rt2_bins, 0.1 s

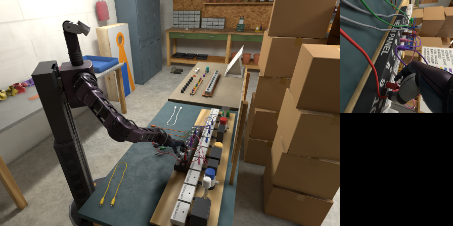R 501 -400 64, 28 -71 -65, 94 34 3, 16, tips 13 19 104, 13 59 106, 5 36 63, -8 34 55, -18 33 50. Base. Camera 136 -1191 838, 29 82 -50, 94 -35 -2

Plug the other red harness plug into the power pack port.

0 126 133 133 128 128 128 201 128 128 128 128 128 128 128 128 128 128 128 128 128 128 128 128 128 128
